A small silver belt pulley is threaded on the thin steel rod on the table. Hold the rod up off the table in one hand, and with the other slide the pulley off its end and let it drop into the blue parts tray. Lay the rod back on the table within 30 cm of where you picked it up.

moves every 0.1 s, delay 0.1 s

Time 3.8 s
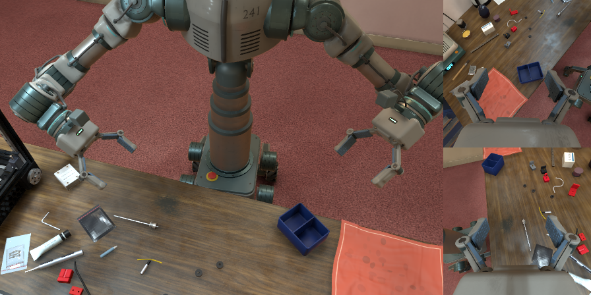C550 R443655362574560469460502409096e378659446 L561639353433564462466519592096e626659424

R486537492503494512500 L481525500510512493500
R486538492503493511500 L481526500510512493500
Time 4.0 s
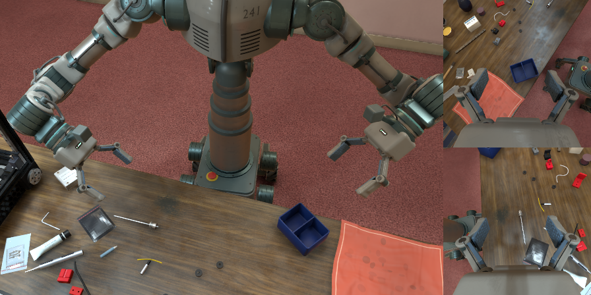C550 R440663360569568474464501407096e379659445 L557645353433570474476513596096e626657420

R488533493503494510500 L482526500510512493500
R490527495502496508500 L484525499508510494500
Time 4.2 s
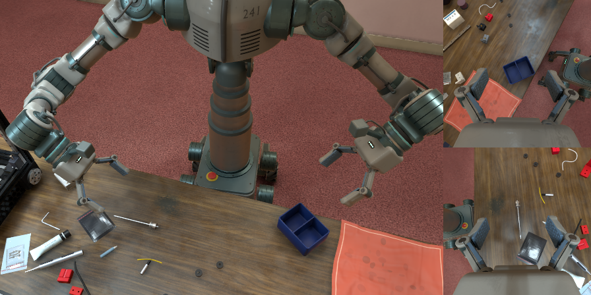C550 R437671358565573480469501405096e380659442 L553652353435575486486506599096e623656415

R493518497501498506500 L488519500506507496500
R496511499500499504500 L492511501504504498500
